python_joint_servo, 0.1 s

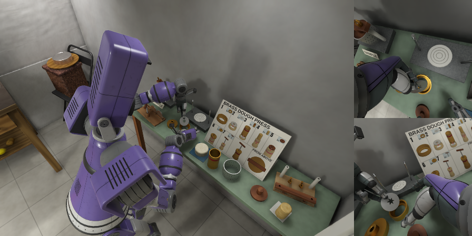R joints 32 0 -48 95 -19 -54 99, 487 149 917, 32 71 -63, 91 -41 0, 90, tips 15 -6 124, 24 99 125, 6 100 125, -10 40 66. L joints 63 34 -36 76 49 -103 85, 524 242 935, -25 -54 -80, -34 -73 60, 0, tips 15 -39 124, 24 -51 125, 8 -51 125, -10 -43 56. Torso joints 500. Base. Camera -5 -516 1854, 38 60 -71, 84 -54 -1
right.servo_j([0.558, -0.001, -0.842, 1.666, -0.334, -0.937, 1.736])
right.gripper.move(0.090)
right.move_thumb(0.015, -0.006, 0.124)
right.move_index(0.024, 0.099, 0.125)
right.move_middle(0.006, 0.100, 0.125)
right.move_ring(-0.010, 0.040, 0.066)
left.servo_j([1.108, 0.596, -0.620, 1.318, 0.856, -1.798, 1.476])
left.gripper.move(0.000)
left.move_thumb(0.015, -0.039, 0.124)
left.move_index(0.024, -0.051, 0.125)
left.move_middle(0.008, -0.051, 0.125)
left.move_ring(-0.010, -0.043, 0.056)
torso.move(0.500)
base.move(0.000, 0.000, 0.000)

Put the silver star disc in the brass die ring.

right.servo_j([0.558, 0.000, -0.842, 1.666, -0.333, -0.935, 1.736])
right.move_thumb(0.015, -0.005, 0.124)
right.move_middle(0.006, 0.099, 0.126)
left.servo_j([1.076, 0.587, -0.585, 1.295, 0.871, -1.768, 1.526])
left.move_thumb(0.018, -0.065, 0.112)
left.move_index(0.020, -0.039, 0.120)
left.move_middle(0.005, -0.039, 0.117)
